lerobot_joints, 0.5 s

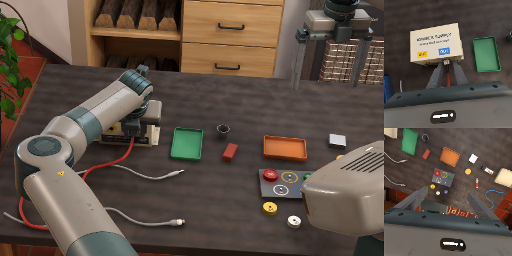R joints 120 24 -105 67 -64 98 -139, 700 -173 314, 0 0 -100, 0 -100 0, 128. L joints 91 29 -96 67 74 -60 33, 880 241 59, 50 -5 -86, -17 -98 -5, 31. Torso joints 596. Camera -367 334 1015, 79 -16 -60, -16 -99 5
{"right_j1.pos": 120.0, "right_j2.pos": 24.0, "right_j3.pos": -105.4, "right_j4.pos": 66.7, "right_j5.pos": -63.7, "right_j6.pos": 98.1, "right_j7.pos": -138.9, "right_grip.pos": 100, "left_j1.pos": 91.0, "left_j2.pos": 28.9, "left_j3.pos": -96.3, "left_j4.pos": 67.0, "left_j5.pos": 74.0, "left_j6.pos": -60.4, "left_j7.pos": 32.8, "left_grip.pos": 25, "t1.pos": 596.5}

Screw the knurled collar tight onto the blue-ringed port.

{"right_j1.pos": 120.0, "right_j2.pos": 24.1, "right_j3.pos": -105.4, "right_j4.pos": 66.7, "right_j5.pos": -63.7, "right_j6.pos": 98.1, "right_j7.pos": -139.0, "right_grip.pos": 100, "left_j1.pos": 76.1, "left_j2.pos": 32.3, "left_j3.pos": -69.7, "left_j4.pos": 46.8, "left_j5.pos": 113.7, "left_j6.pos": -58.9, "left_j7.pos": 2.4, "left_grip.pos": 25, "t1.pos": 596.4}
